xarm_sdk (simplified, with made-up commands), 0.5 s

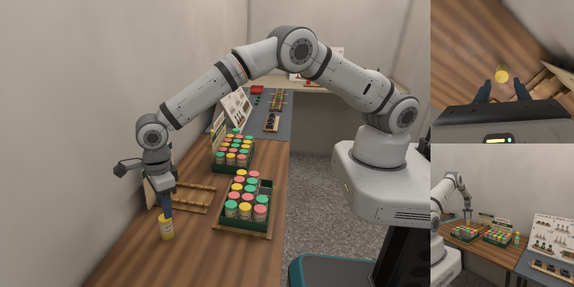R 682 291 106, 0 0 -100, 63 -78 0, 50. Base. Camera 441 801 569, 16 -88 -45, -99 -16 -4
arm.set_servo_cartesian([682.3, 291.0, 105.7, 180.0, 0.2, 38.9])
arm.set_gripper_position(383)
base.move(0.0, 0.0, 0.0)

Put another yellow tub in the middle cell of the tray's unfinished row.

arm.set_servo_cartesian([682.7, 292.4, 63.3, 180.0, 0.1, 38.9])
base.move(0.2, 0.0, 0.0)
